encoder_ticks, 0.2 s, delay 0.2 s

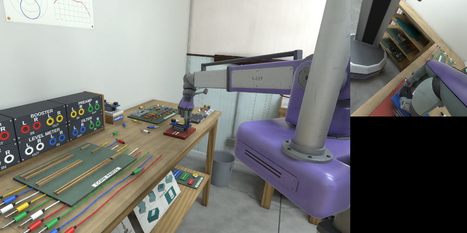R joints -2 80 252 22 -110 -143, 668 74 70, -1 0 -100, -83 55 1, 16, tips 14 31 122, 23 63 123, 6 61 123, -8 29 64, -17 31 56. Torso joints 701. Base. Camera -312 568 466, 87 -37 -32, -38 -92 5
2027,2955,252,2298,794,425,16,14,31,122,23,63,123,6,61,123,-8,29,64,-17,31,56,701,0,0,2048

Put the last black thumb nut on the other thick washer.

2052,2951,230,2372,875,582,1,17,49,115,22,53,120,6,51,118,-8,29,63,-16,31,57,701,0,0,2048
